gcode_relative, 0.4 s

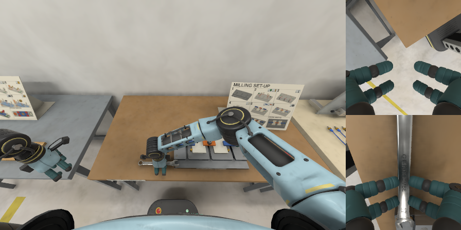R 331 58 3, 0 -8 -100, 100 -2 0, 10, tips 19 -12 107, 19 14 108, -19 14 108, -19 -13 108. L 273 450 161, 0 1 -100, -58 -82 -1, 29, tips 19 23 109, 19 -23 109, -19 -23 109, -19 23 109. Base. Head 0 50. Camera 130 3 667, 64 0 -76, 0 -100 0

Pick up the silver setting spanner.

T1 G91 G1 X0.8 Y-1.1 Z20.8 A0.0 B0.6 C5.0 S0.0
T2 G91 G1 X0.0 Y0.0 Z0.0 A0.0 B0.0 C0.0 S29.5
